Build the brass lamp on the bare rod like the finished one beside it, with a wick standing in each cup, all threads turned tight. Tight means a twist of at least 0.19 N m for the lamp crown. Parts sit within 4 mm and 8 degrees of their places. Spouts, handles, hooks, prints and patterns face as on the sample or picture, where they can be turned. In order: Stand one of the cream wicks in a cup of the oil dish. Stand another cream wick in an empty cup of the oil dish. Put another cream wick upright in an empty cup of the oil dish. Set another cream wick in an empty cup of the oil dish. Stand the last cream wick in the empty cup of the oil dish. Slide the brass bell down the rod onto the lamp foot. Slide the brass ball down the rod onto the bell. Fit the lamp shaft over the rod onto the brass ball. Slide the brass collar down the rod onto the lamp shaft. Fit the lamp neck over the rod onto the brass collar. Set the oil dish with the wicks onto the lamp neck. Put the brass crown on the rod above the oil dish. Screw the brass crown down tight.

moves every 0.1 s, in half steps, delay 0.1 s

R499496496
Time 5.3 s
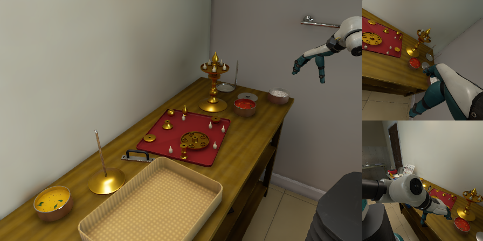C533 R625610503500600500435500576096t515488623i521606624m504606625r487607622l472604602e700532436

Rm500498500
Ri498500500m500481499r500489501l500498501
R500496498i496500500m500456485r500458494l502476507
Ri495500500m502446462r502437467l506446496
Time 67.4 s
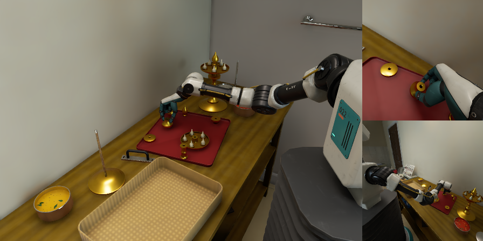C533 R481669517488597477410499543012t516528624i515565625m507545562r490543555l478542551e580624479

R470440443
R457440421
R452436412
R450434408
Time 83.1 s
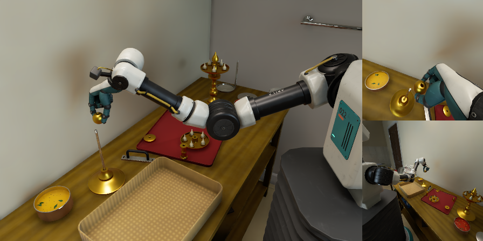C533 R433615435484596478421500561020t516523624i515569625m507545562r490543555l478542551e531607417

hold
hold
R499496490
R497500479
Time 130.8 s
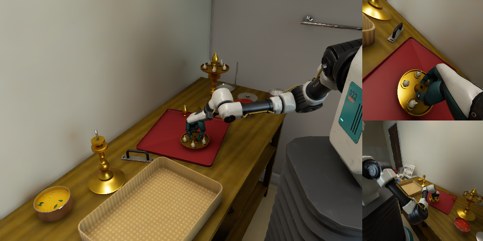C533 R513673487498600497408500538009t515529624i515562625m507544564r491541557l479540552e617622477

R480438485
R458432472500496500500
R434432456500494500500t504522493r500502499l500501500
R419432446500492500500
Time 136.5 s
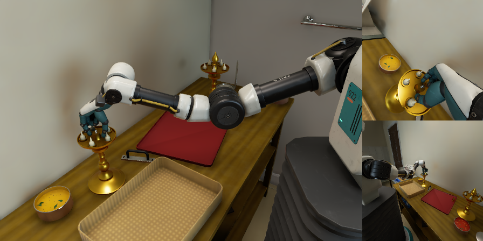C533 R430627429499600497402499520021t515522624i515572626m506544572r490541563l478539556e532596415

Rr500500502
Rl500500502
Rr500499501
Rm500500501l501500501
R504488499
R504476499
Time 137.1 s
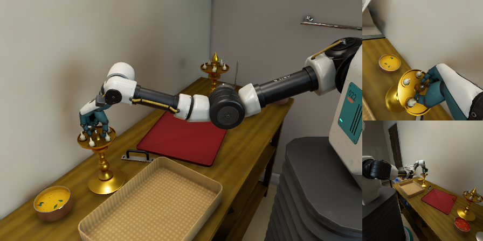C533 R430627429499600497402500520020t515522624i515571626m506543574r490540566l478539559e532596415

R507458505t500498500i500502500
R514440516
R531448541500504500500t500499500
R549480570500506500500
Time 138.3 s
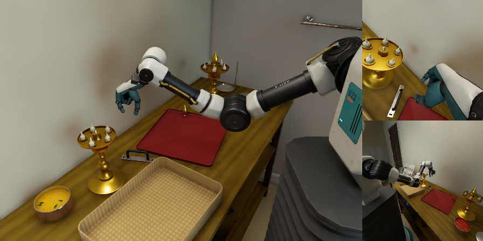C533 R455627467499600498406499534023t515521624i515573626m506543574r490540566l479539559e548615442

R565524598500514498500
R565526598500516500500
R565524598502516500500
R565524596502516500500
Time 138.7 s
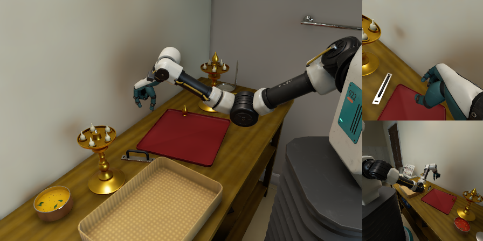C533 R466632486499600498409500543023t515521624i515573626m506543574r490540566l479539559e560619457

R565524598502516498500
R565526598500516498500
R565526596500516500500
R565526596502514500500
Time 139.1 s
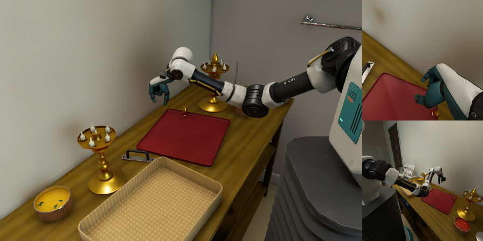C533 R477637502500600499414500551023t515521624i515573626m506543574r490540566l479539559e569618468

R567524598502514500500
R565524598502514500500
R565526598500512500500
R565528596500510500500
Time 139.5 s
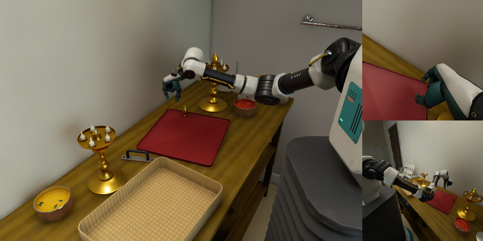C533 R491643524500600500420500559023t515521624i515573626m506543574r490540566l479539559e586611483

R562530592502510500500
R559536585502510500500
R547536567502508500500
R530534543500506498500
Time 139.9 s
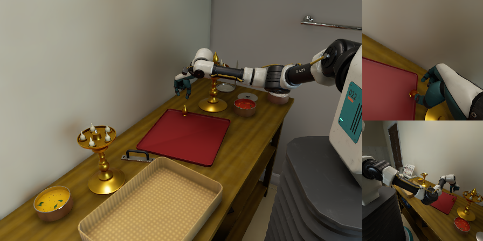C533 R502650541500600500423500564023t515521624i515573626m506543574r490540566l479539559e593606488

R514522518
hold
R502498498502502500500
hold
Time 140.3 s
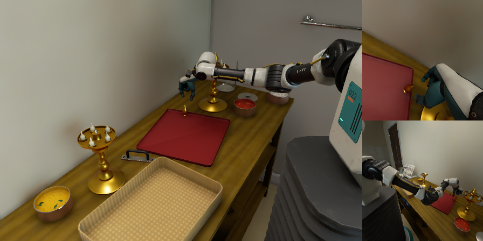C533 R504655545500600500425501566023t515521624i515573626m506543574r490540566l479539559e593607488

hold
hold
Rt500496501i501505501m500500504
Rt500487501i501515501m499504521
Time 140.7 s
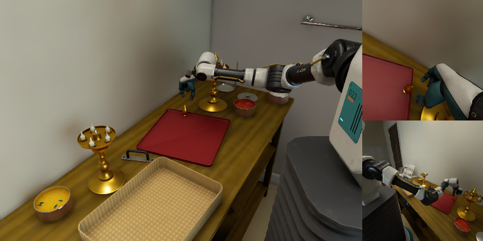C533 R504655545500600500425500566024t515520625i515575626m506543575r490540566l479539559e593607488

Rt500476500i503522500m498527542
Rt500473498i506524498m499552544
Rt500480497i506517497m500552525
Ri505509498m502537507
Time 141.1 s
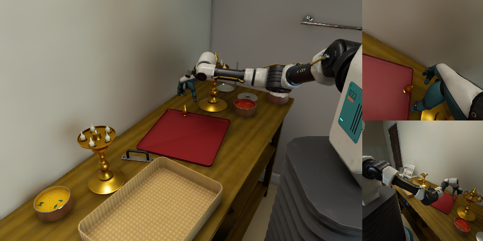C533 R504655545500600500425500566091t515491624i521603625m505590625r490540566l479539559e593607488

hold
hold
hold
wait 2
R500502498t500516502i500489501m500490500
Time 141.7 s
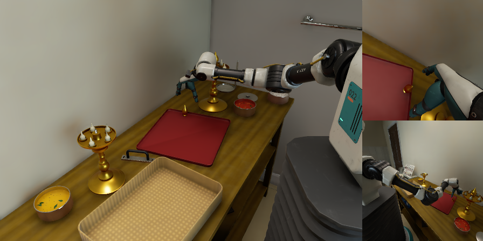C533 R504655545500600500425500566096t515488623i523606624m506606626r490540566l479539559e593607488

R498506498t500517502i500488501m500489500
R499510496t500515501i500488500m500489500
R499512496t500510500i500489500m500489500
R499514496t500511500i500488500m500489500
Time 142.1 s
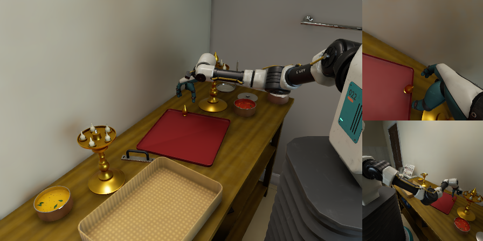C533 R504657545500600500425500566069t515506625i523590625m506592626r490540566l479539559e592608486

R499512496t500513500i500488500m500488500
R499510496t500511500i500489500m500488500
R499510496t500502500i500495500m500489500
R499512496t500502500i500495500m500494500
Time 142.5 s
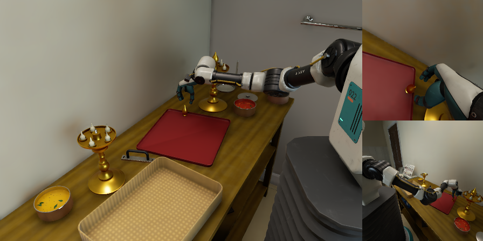C533 R503660545500600500425500566042t515519625i523576626m506576626r490540566l479539559e590610485

R498512498t500502499i500498499m500499499
R498512498t501508499i500495500m500498499r500500498l500500499
R499510496t500502500i500499500r499500500l500499500
R499510496t501505499i500497500m500495499r500500499l500500499
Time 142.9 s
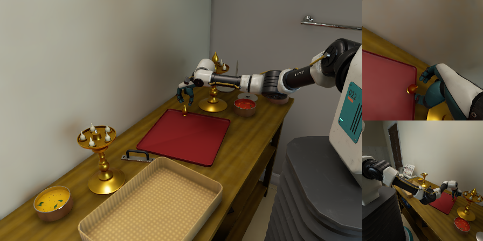C533 R503662545500600500425500566035t515523624i523572625m506573625r490540565l479539559e589611484

R499510496t500497500i500501500m500500501r500500501l500500501
R498512498
R499512496
R499512496
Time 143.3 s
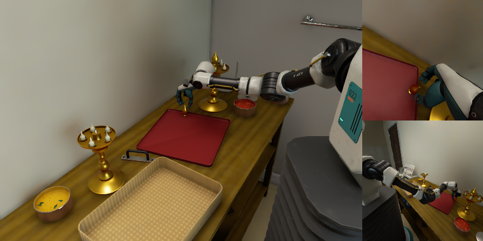C533 R502666545500600500425500566037t515521624i523573625m506573626r490540566l479539560e586613482

R499512496
R500516498
R503522496
R503526496
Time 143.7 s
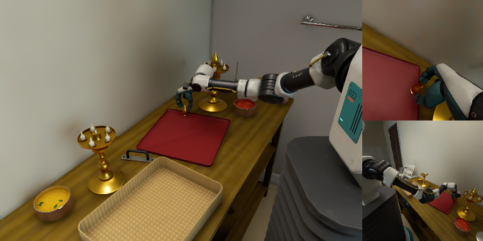C533 R501669545500600500425500566037t515521624i523573625m506573626r490540566l479539560e585614481

R501524496
R500514498
hold
hold
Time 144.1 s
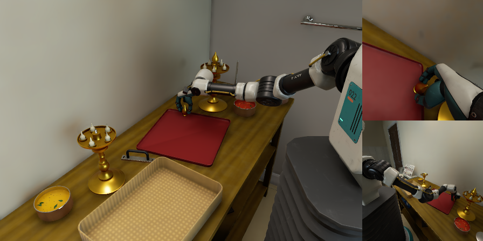C533 R501673545500600500425500566037t515521624i523573625m506573626r490540566l479539560e583615478

Rt500504500i500495500m500494499
hold
Rt500504500i500495500m500494499
Rt500503500i500495500m500495500
Rt500503500i500495500m500496500
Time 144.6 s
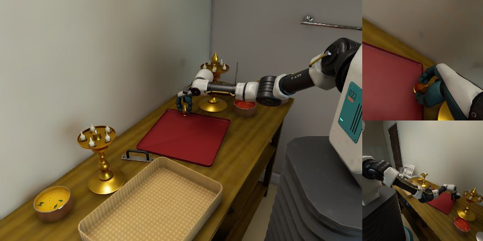C533 R501673545500600500425500566028t515524624i523568625m506567625r490540566l479539560e583615478

Rt500499500i500495500m500499500
Rt500502500i500499500m500499500
Rt500508498i500498499m500497499r500500498l500500499
Rt501514497i499496498m500495498r500500497l501500497
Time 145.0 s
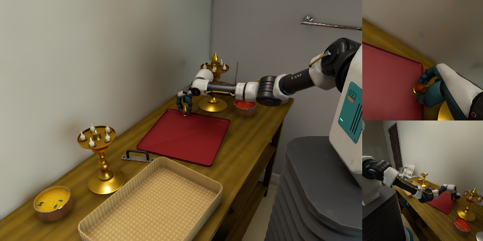C533 R501673545500600500425500566025t515524624i524564626m506564625r490540566l479539560e583615478

Rt501510498i499496499r500500497
Rt501510498i499495499m500495498r500500497l501501497
Rr500500497
Rt501511498r500500497l500500498
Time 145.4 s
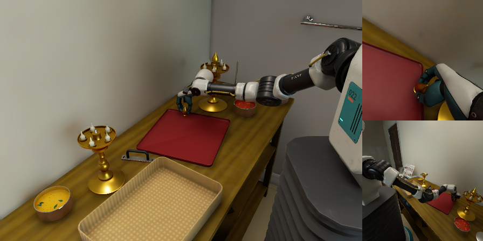C533 R501673545500600500425500566023t515526624i523564625m506564625r490540563l479540556e583615478

Rr500500497l500500498
Ri500494498m500495498l500500498
Rm500494498r500501497l500501498
R503490496t501512497l500501498
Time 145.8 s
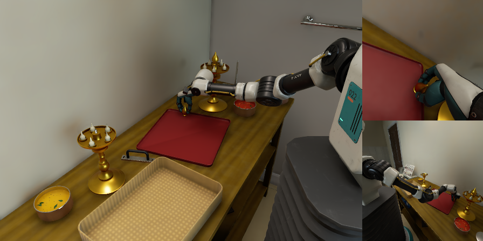C533 R501673545500600500425500566023t515526624i524564625m506564625r490540559l479540553e583615478

R503478496l500501498
R501458492500498500500r500501499
R495436481500494502500t502513497l500501499
R490424458500484502500
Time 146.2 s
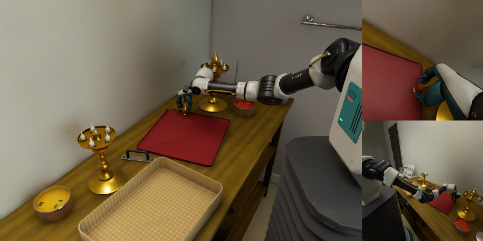C533 R501669544500600500425500566023t515526624i524564625m506564625r490541557l478541551e586614481

R483424435500472500500t502514496i498493498m499493497r499501499
R479430420500464500500
R477438420500460500500r500502499
R478444426500458500500
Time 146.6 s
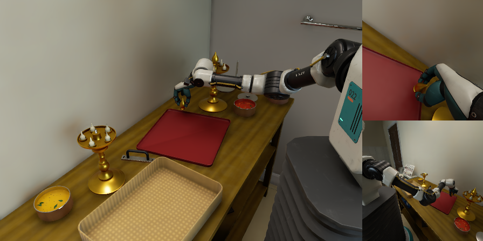C533 R498658534500600501416500554022t516527624i524564625m506564625r490542556l478542551e591611484

R479446432500456500500
R481450437498458500500
R482450439498458500500
R482452439498458500500
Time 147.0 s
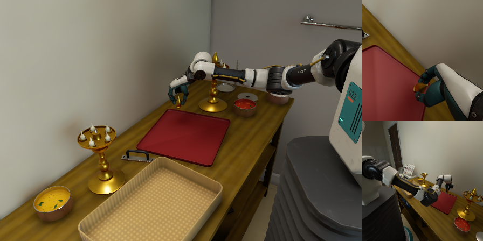C533 R494647520500600501404500526022t516527624i523564625m506563625r490543556l478542551e593607487

R482452439500458500500
R482452439500458500500
R482452441500460500500
R482450439500458500500
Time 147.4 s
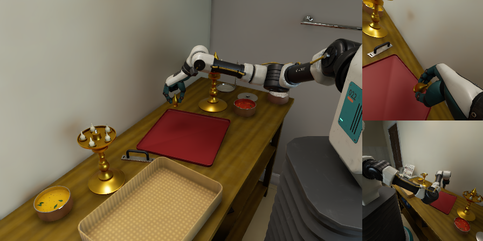C533 R490639509500600501400500499022t516527624i523564625m506563625r490543556l478542551e589606487

R483450437500460500500
R481448433498458500500
R480446428498460500500t500514497m500494498
R478444426500460500500
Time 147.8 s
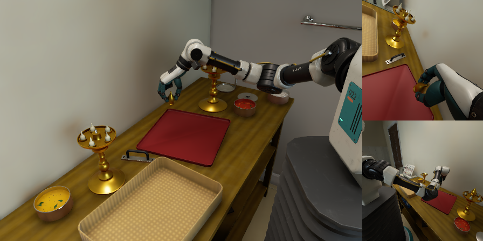C533 R486631498500600500404500473022t516527624i523564625m506563625r490543556l478542551e581606484

R478444426500466500500
R481450437500472500500
R488462454500482500500
R496476473
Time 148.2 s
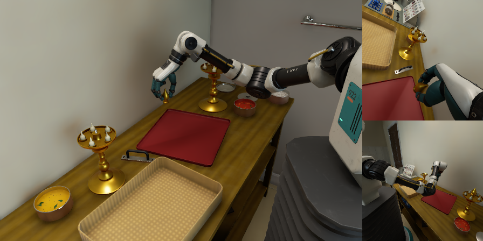C533 R482621485500600501412500453022t515527624i523564625m506564625r490543556l478542551e571607478

hold
R501494496498500500500
R502496498
hold
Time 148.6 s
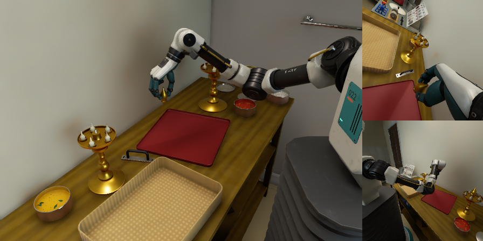C533 R482620483500600500413500451022t515527624i523564625m506564625r490543556l478542551e570607478

B501501501
B505508507
B514520518
R497494492502500500500 B523533530
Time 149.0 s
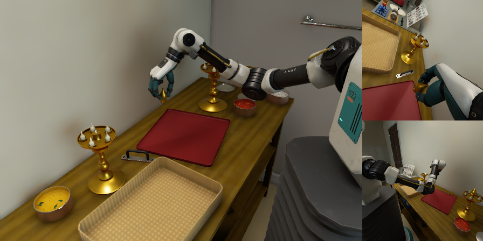C533 R480620480500600499413500450022t515527624i523564625m506564625r490543556l478542551e565607473

B529542539
B530545542
B527540537
B521530528
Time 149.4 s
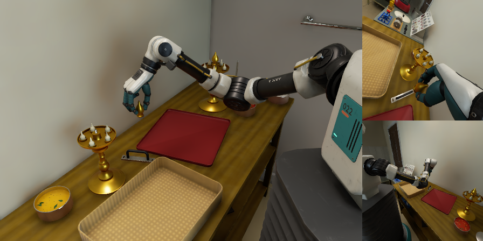C533 R456620446500600501420500441022t515527624i523564625m506564625r490543556l478542551e542607450

B511515515
hold
hold
hold
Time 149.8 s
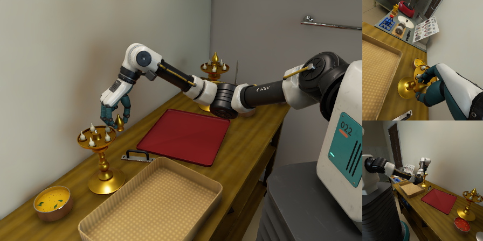C533 R450619435500600501422500438022t515527624i523564625m506564625r490543556l478542551e539607446

hold
hold
hold
hold
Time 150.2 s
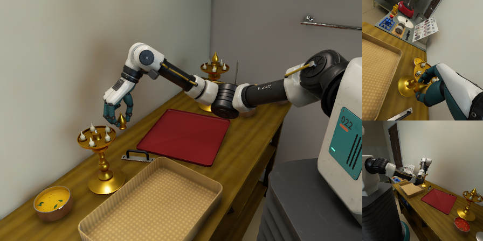C533 R450620436500600500422500438022t515527624i523564625m506564625r490543556l478542551e538607445

hold
hold
hold
hold
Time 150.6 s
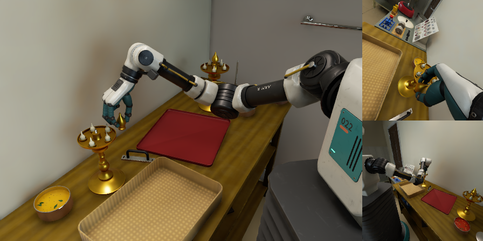C533 R450620436500600500422500438022t515527624i523564625m506564625r490543556l478542551e538607445

R501486496500498500500t502514496
R501476496500494500500
R491460491500486500500
R480454483500476500500
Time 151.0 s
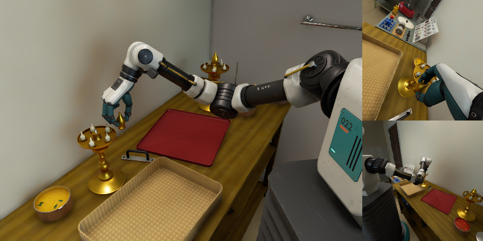C533 R450618436500600500423500436022t515527624i523564625m506564625r490543556l478542551e535606444

R465456473500468500500
R453468463500466500500
R438482453500466500500
R429492447500466500500
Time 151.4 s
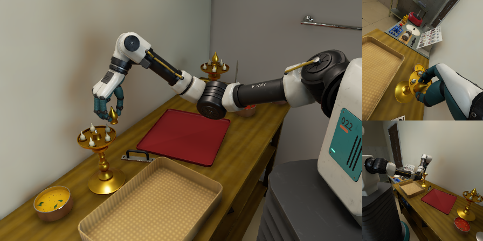C533 R442611431500600500437500422022t515527624i523564625m506564625r490543556l478542551e520598431

R431502448502472500500
R440504453502480502500
R458504466502488502500
R477502479
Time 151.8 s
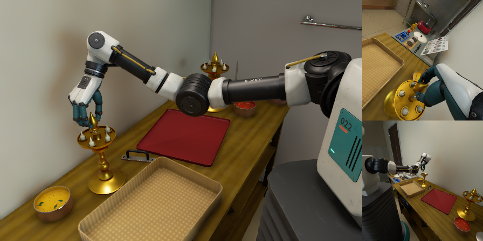C533 R429612422501600500452500413022t515527624i523564625m506564625r490543556l478542551e509583417

R491498491
hold
R502494498
R505496497500498500500
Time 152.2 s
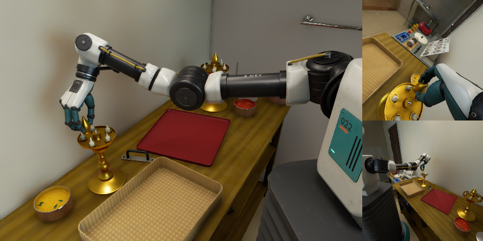C533 R426613420500600500453500412022t515527624i523564625m506564625r490543556l478542551e508580416

R505496497
hold
hold
hold
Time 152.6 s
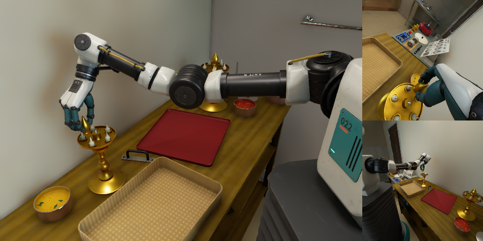C533 R426613420500600500454500411022t515527624i523564625m506564625r490543556l478542551e507579415

hold
hold
R507496497
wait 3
R509496505
R514498516
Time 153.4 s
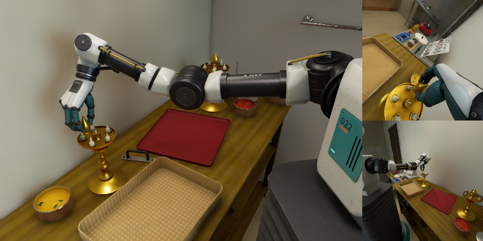C533 R427613420500600500454500411022t515527624i523564625m506564625r490543556l478542551e507580415

R520502531
R523504540
R521508535
R515510524
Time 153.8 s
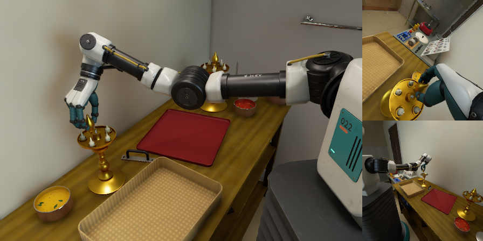C533 R429614426500600500454500411022t515527624i523564625m506564625r490543556l478542551e509582420

R509510509
R506510501
R505510497
R505508497
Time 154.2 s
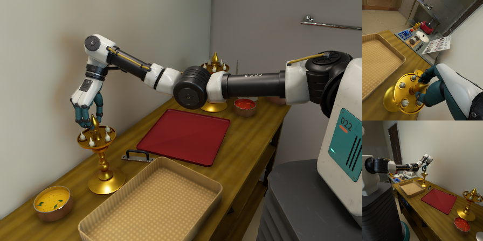C533 R430617429500600500454500411022t515527624i523564625m506564625r490543556l478542551e510583421

hold
hold
Rt501516495i499491497m501493497
R504498499502504500500t502521493i498489496m500490496
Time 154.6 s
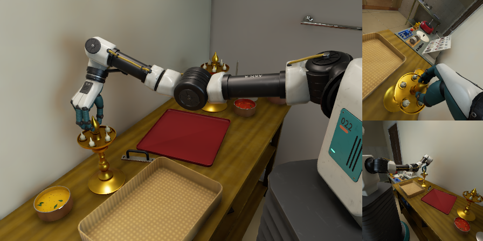C533 R430618429500600500454500411022t515527624i523564625m506564625r490543556l478542551e510583421

R504498499502522500500t502522493
R504498499500542500500
R504498499500566502500i499489497
R504498499500582500500
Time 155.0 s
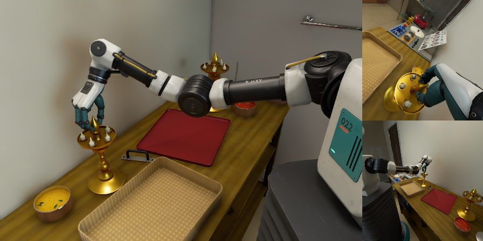C533 R430618429500600500435500424022t515527624i523564625m506564625r490543556l478542551e515594423

R504498499500594500500
R502498498500604500500
R502498498500610500500
R502496498500614500500
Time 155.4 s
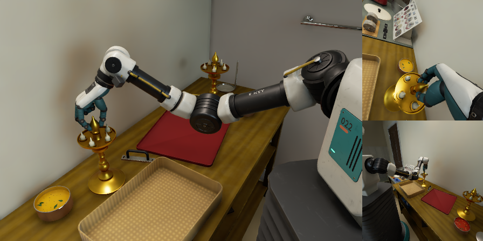C533 R430618429500600500405500470021t514527624i524564625m506564625r490543556l478542551e521605423

R502496500500616500500
R504496501502616500500
R504496501502616500500
R504496501502614500500
